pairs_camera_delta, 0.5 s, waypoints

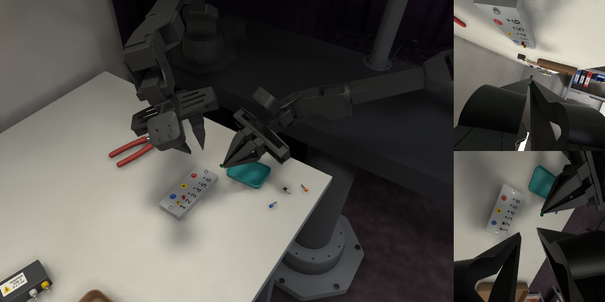R -61 -7 668, 32 68 66, 94 -32 -14, 23. L 2 23 726, -77 61 -20, 60 60 -53, 3. Camera 1433, -1 -70 -71

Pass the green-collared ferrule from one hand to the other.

R: position x=+0 y=+0 z=+1 rotation rx=+0.1 ry=+0.0 rz=-0.1 | L: position x=-38 y=-11 z=-12 rotation rx=-10.3 ry=-2.2 rz=+6.3 grip=-3
